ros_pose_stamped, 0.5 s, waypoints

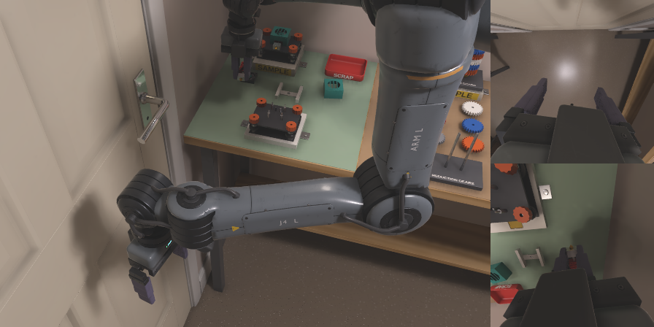R 489 -204 75, 1 0 -100, 96 29 1, 19. L 331 380 71, 0 0 -100, 0 -100 0, 94. Base. Camera -23 729 852, 33 -61 -72, -88 -47 0
right_pose: {position: {x: 0.4891, y: -0.2041, z: 0.0747}, orientation: {x: 0.594, y: 0.804, z: 0.002, w: 0.002}}
right_gripper: {position: 0.0186}
left_pose: {position: {x: 0.3306, y: 0.3798, z: 0.0706}, orientation: {x: 1.000, y: 0.000, z: 0.000, w: 0.000}}
left_gripper: {position: 0.0940}
base: {forward: 0.0000, left: 0.0000, turn_left: 0.000}

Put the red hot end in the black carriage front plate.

right_pose: {position: {x: 0.3901, y: -0.1284, z: 0.0912}, orientation: {x: 0.622, y: 0.783, z: -0.001, w: -0.001}}
right_gripper: {position: 0.0085}
left_pose: {position: {x: 0.3302, y: 0.3799, z: 0.0705}, orientation: {x: 1.000, y: 0.000, z: 0.000, w: 0.000}}
